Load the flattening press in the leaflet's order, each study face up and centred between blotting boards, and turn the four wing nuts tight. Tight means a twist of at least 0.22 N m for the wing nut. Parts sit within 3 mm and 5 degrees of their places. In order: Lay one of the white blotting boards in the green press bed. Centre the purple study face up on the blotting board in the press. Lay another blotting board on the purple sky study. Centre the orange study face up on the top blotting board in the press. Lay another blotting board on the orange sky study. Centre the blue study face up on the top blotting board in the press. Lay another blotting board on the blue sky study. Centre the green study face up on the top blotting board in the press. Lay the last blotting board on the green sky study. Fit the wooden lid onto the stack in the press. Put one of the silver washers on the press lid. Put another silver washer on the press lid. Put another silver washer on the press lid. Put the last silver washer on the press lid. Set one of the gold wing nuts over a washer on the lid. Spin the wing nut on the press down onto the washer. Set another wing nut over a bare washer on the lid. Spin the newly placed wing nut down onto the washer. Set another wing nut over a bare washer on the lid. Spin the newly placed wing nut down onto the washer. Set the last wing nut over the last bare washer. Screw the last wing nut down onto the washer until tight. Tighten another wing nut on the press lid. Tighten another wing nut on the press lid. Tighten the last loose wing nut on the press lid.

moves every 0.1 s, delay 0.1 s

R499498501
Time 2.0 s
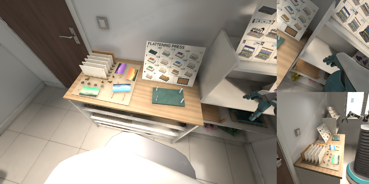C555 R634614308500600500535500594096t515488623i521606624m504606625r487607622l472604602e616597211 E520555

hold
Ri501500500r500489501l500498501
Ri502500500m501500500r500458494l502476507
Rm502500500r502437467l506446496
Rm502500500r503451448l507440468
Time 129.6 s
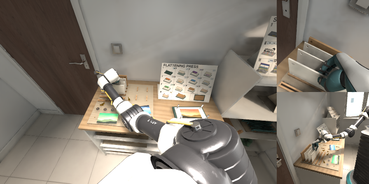C547 R451649410474597502510500599000t515540623i523553625m506553625r490542556l478541551e500610314 E460546

R500480498
R500477498
R500478498
R500484499
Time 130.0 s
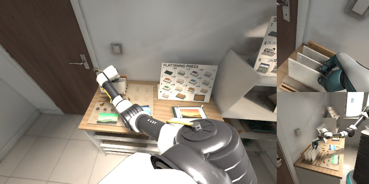C547 R451643410474597502510500599000t515540623i523553625m506553625r490542556l478542551e499609314 E460546

R500491499
hold
hold
hold
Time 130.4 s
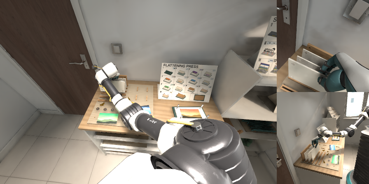C547 R451639410474597502510500599000t515540623i523553625m506553625r490542556l478542551e499608315 E460546

B496498500
B489493500
B480488499
B471483498
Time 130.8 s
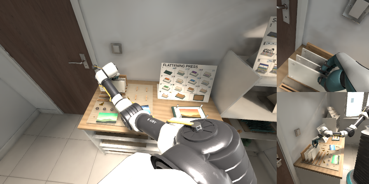C547 R452639410475597502510501599000t515540623i523553625m506553625r490542556l478542551e500608314 E460546

B463479498
B459476498
B456475497
B454474497
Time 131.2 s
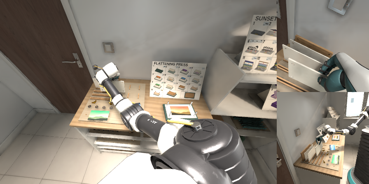C547 R452639410474597502510500599000t515540623i523553625m506553625r490542556l478542551e497609315 E460546

B455474498
B459476498
B463478498
B469482498
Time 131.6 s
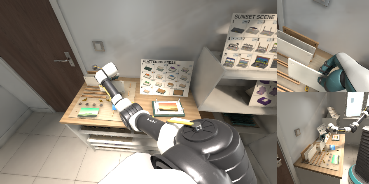C547 R451639411474597502510500599000t515540623i523553625m506553625r490542556l478542551e496608316 E460546

B477487499
B486492499
hold
hold
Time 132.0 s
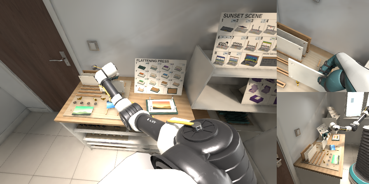C547 R450638410474597503510500599000t515540623i523553625m506553625r490542556l478542551e496608315 E460546

hold
R500499500
hold
hold
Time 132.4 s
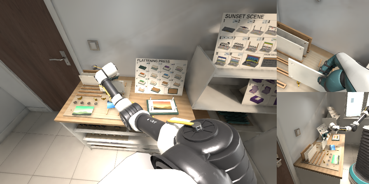C547 R452639410475597502510501599000t515540623i523553625m506553625r490542556l478542551e499608314 E460546

hold
hold
hold
hold
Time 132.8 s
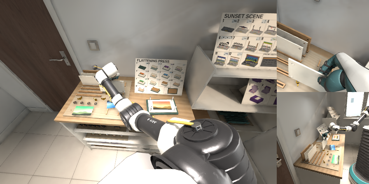C547 R451639410474597502510500599000t515540623i523553625m506553625r490542556l478542551e499608315 E460546

R501497497497494499500
R504496495493488498500
R507493492488478497500
R509492488484468497500
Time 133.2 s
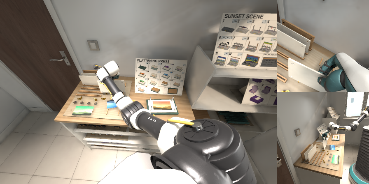C547 R453639409477597493499507600000t515540623i523553625m506553625r490542556l478542551e500607316 E460546

R512488486484461497500
R514488483485457496500
R516489480488455495500
R518491478490454493500
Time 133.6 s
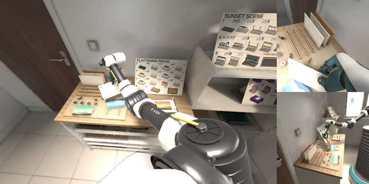C547 R458635402495593464449529581000t515540623i523553625m506553625r490542556l478542551e504598326 E460546

R521497477492454490500
R523501477494455488500
R525504478497455485500
R525505481499456483500
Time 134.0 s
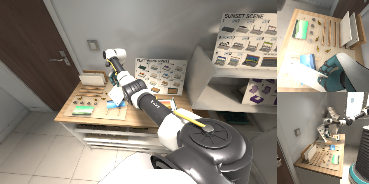C547 R468635394533587463417545532000t515540623i523553625m506553625r490542556l478542551e502586332 E460546

R523505485500457481500
R522505488501457481500
R521503492503456481500
R521503494505456482500
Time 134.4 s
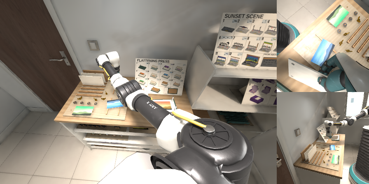C547 R479637390567574495427566482000t515540623i523553625m506553625r490542556l478542551e495585329 E460546

R523503494507458484500
R526505493508460486500
R531505491509465489500
R535505488510470492500
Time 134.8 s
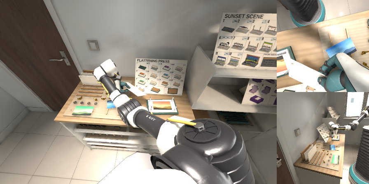C547 R488639390571559538457579457000t515540623i523553625m506553625r490542556l478542551e497603317 E460546

R539504485511475494500
R546503481512478494500
R551501477514481495500
R556499473515483495500t503526488r500501500
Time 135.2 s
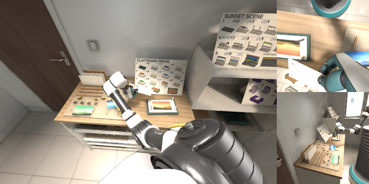C547 R506640385552543574483590460000t515540623i523553625m506553625r490542556l478542551e512624301 E460546

R558497471516486495500
R558498470517488495500
R555500471517490495500
R552507472516492496500
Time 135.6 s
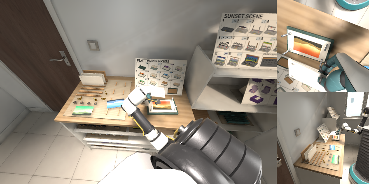C547 R526640376539524589494597476000t515540623i523553625m506553625r490543556l478542551e542635282 E460546

R549514474514493497500
R542520478511493498500
R534524482507494500500
R522524488504496500500
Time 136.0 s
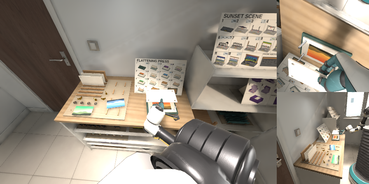C547 R547645366528503596500600497000t515540623i523553625m506553625r490543556l478542551e577626266 E460546

R511520493502498500500
R502515498
R499510499
R499505500
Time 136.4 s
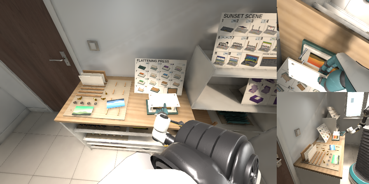C547 R551653363526500597500600500000t515540623i523553625m506553625r490543556l478542551e586620261 E460546

hold
hold
hold
hold
hold
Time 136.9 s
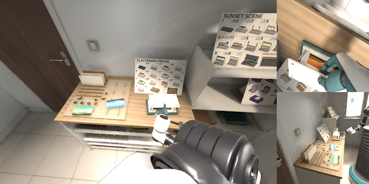C547 R551654363526500597500600500000t515540623i523553625m506553625r490543556l478542551e586620260 E460546

hold
R498499501
R497500502
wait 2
R499498500
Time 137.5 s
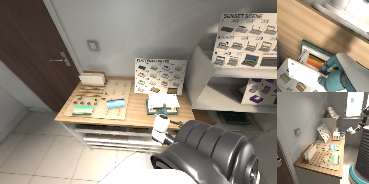C547 R551655363526501597500600500000t515540623i523553625m506553625r490543556l478542551e585621260 E460546

hold
R499499501
R499500502499500500500
R499501504498499500500
